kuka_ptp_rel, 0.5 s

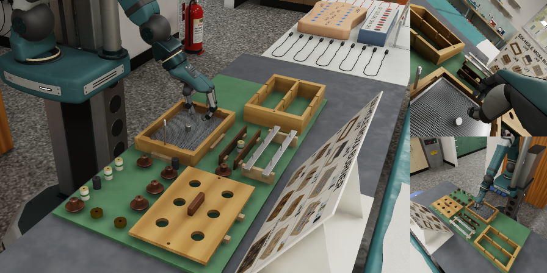R joints -90 21 122 -1 3, 39 516 90, -3 1 -100, 3 100 1, 24, tips 15 27 124, 24 66 125, 6 66 125. Torso joints 529. Base. Camera 960 985 664, -76 -37 -53, -46 89 3

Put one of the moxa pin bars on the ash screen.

PTP_REL {A1 -0.08, A2 12.38, A3 -23.33, A4 11.39, A5 -1.45}
GRIP(25.4)
SET_middle({middle_x 1.0, middle_y 0.4, middle_z 0.4})
